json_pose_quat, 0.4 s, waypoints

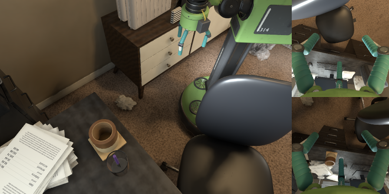R 303 -386 1010, 0 0 -100, 0 100 0, 102. L 536 -2 1076, 0 0 -100, 0 100 0, 102. Camera 854 -490 1469, -56 -6 -83, -8 100 -1
{"right": {"position": [0.303, -0.386, 1.010], "rotation": [0.000, 0.001, 1.000, 0.000], "gripper": 0.102}, "left": {"position": [0.536, -0.002, 1.076], "rotation": [0.000, -0.001, 1.000, 0.000], "gripper": 0.102}}

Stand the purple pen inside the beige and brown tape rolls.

{"right": {"position": [0.303, -0.386, 0.997]}, "left": {"position": [0.536, -0.002, 1.062]}}
